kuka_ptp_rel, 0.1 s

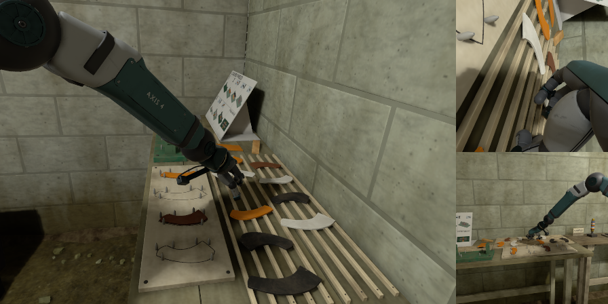R joints 51 52 81 -2 -45, 509 -580 40, -12 -53 -84, 96 -28 4, 26, tips 17 18 106, 16 75 108, 6 44 74. Torso joints 566. Base. Camera -124 -395 425, 90 -20 -38, -20 -98 5

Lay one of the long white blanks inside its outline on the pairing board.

PTP_REL {A1 2.06, A2 0.63, A3 -1.04, A4 0.20, A5 -1.12}
GRIP(26.5)
